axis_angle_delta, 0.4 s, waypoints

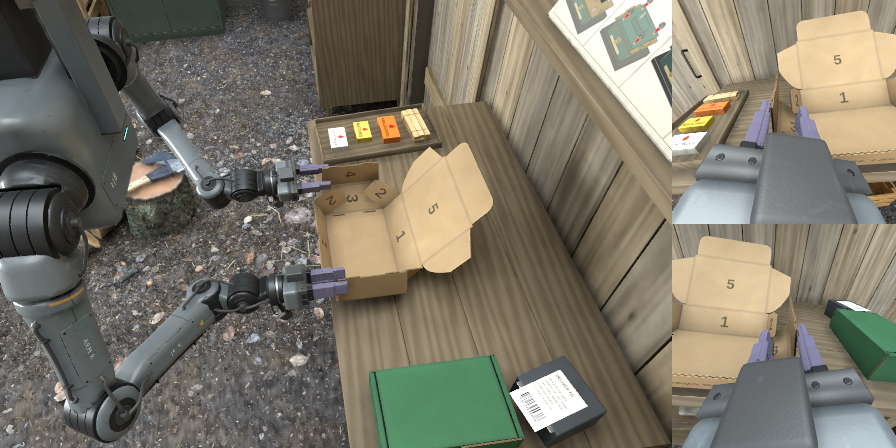R 476 -150 106, 100 0 0, 1 -95 30, 37. L 476 170 108, 100 0 -1, -1 -95 -32, 37. Base. Camera 434 -738 989, 4 65 -76, 99 -12 -5

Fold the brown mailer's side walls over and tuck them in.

right position: -3.5 0.9 2.6; rotation: -0.10 0.21 0.97 16.1; gripper: 7.7
left position: -4.8 1.5 0.7; rotation: -0.92 0.30 -0.25 15.8; gripper: 6.7
base: 0.0 0.0 0.0
